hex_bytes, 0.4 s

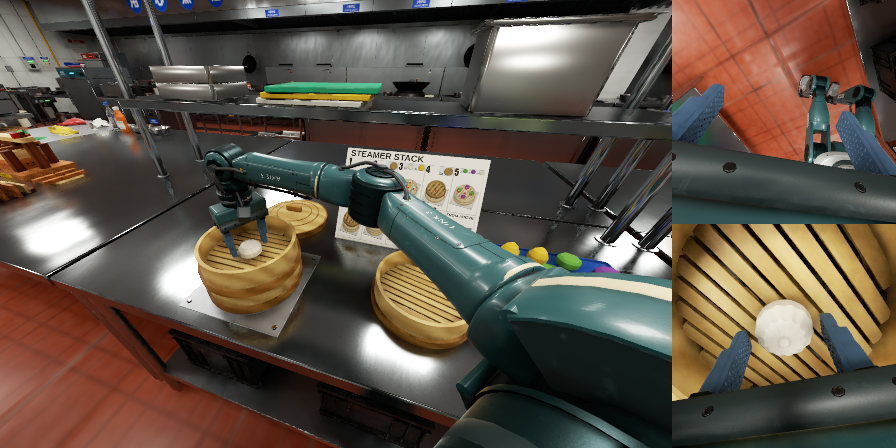R -215 362 445, 0 100 0, -73 0 -68, 68. L -523 75 -11, 0 100 0, 85 0 53, 110. Base. Head -32 34. Camera 1283, 0 56 83, 100 0 0

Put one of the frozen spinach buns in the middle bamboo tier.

9CB6035CF8027C37FE5AE800800800800800800000800800800800800
